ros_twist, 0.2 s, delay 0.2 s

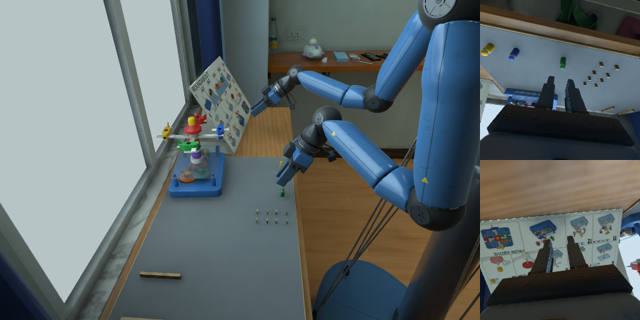R 647 -237 968, 68 33 -66, -44 90 0, 30. L 381 126 947, 46 19 -87, -38 92 0, 24. Base. Camera 132 819 1502, 41 -73 -55, -88 -47 -4

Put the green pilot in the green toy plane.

right_twist: {linear: {x: 0.000, y: 0.000, z: 0.000}, angular: {x: 0.00, y: 0.00, z: 0.00}}
right_gripper: {position: 0.030}
left_twist: {linear: {x: 0.001, y: 0.001, z: -0.075}, angular: {x: 0.00, y: 0.00, z: 0.00}}
left_gripper: {position: 0.024}
cmd_vel: {linear: {x: 0.000, y: 0.000}, angular: {z: 0.00}}
